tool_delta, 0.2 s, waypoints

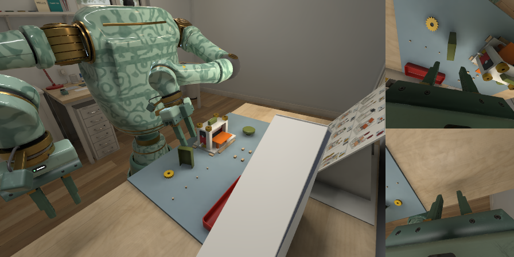R -279 291 244, 0 100 0, -73 0 -69, 34. L -36 318 508, 28 95 -15, 50 -1 87, 48. Base. Camera 450, -3 49 87, 100 7 0

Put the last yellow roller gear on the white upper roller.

R500500500499500500500 L513436520516470531500 B500500500
